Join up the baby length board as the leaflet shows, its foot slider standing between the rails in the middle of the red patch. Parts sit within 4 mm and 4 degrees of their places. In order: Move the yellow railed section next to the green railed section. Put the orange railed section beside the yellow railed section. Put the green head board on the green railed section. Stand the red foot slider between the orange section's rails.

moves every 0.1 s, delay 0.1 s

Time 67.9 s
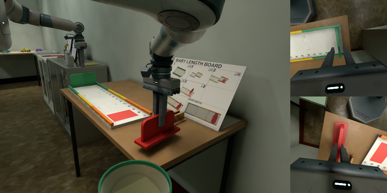C518 R513576400500600500431500572011e513484318 L384555589500600499443501582035e314471543

R470473547500507500500e507493548
R464484554500505500500e504503558
R461494556500505500500e501508562
R460500558501504500500e497512565
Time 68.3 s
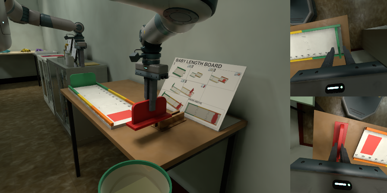C518 R504568415500600500436500577011e516481331 L384555589500600499443501582035e314471543

R459504557501504500500e494513565
R459506557501503500500
R459508557501503500500
R460508555501503500500
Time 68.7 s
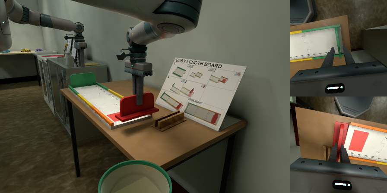C518 R491569434500600500440500580011e514484351 L384555589500600499443501582035e314471543

R463508551501503500500
R468506544
R473505536501502500500
R479504527
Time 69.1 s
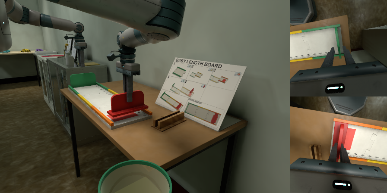C518 R480572450500600500442500581011e509489370 L384555589500600499443501582035e314471543

R485502518
R492501510
R496499504
hold
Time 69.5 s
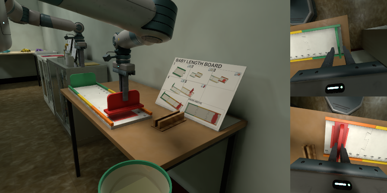C518 R476573457500600500443500582011e506490378 L384555589500600499443501582035e314471543

hold
hold
R500502498499501500500
R501506497
R501508496
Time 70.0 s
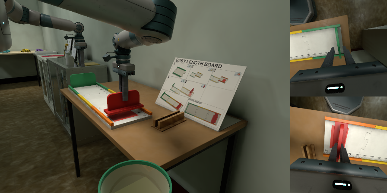C518 R476574457500600500443500582011e506491378 L384555589500600499443501582035e314471543

R501508497
R500508498
R500509498
R499509499
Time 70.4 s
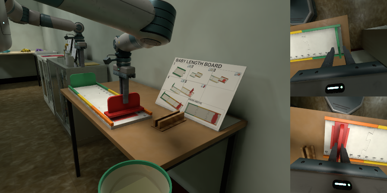C518 R476577456500600500443500582011e505492378 L384555589500600499443501582035e314471543

R500508499
R500506499
R500504499
hold
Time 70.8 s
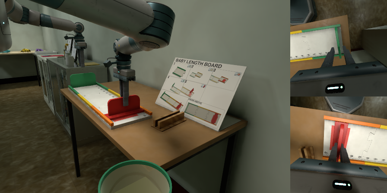C518 R476580456500600500443500582011e505494378 L384555589500600499443501582035e314471543

hold
hold
R499500498500500500524
hold
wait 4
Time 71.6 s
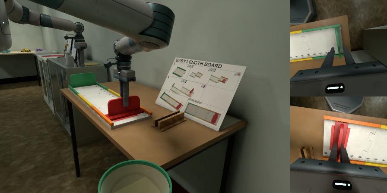C518 R476581456500600500443500582017e504494378 L384555589500600499443501582035e314471543

R500497499
R500487499
R500474499
R500456499
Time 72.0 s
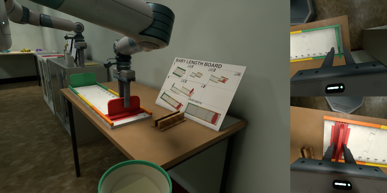C518 R476580456500600499443500582035e505494378 L384555589500600499443501582035e314471543

R500443499
R499436499
R499438498
R499449498500500500500
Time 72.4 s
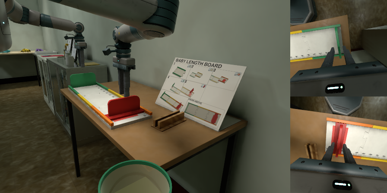C518 R476565456500600500443500582035e507485378 L384555589500600499443501582035e314471543

R500462498
R500477498
hold
R499495499
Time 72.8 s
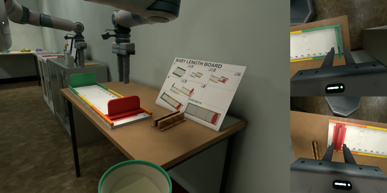C518 R476551456500600500443500582035e509477378 L384555589500600499443501582035e314471543

hold
hold
hold
hold
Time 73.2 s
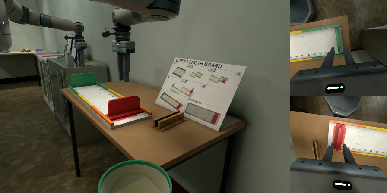C518 R476550456500600500443500582035e509477378 L384555589500600499443501582035e314471543

hold
hold
hold
hold
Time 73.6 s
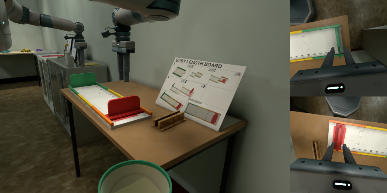C518 R476550456500600500443500582035e509477378 L384555589500600499443501582035e314471543

hold
hold
hold
hold
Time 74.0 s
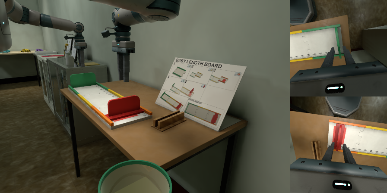C518 R476550456500600500443500582035e509477378 L384555589500600499443501582035e314471543

done
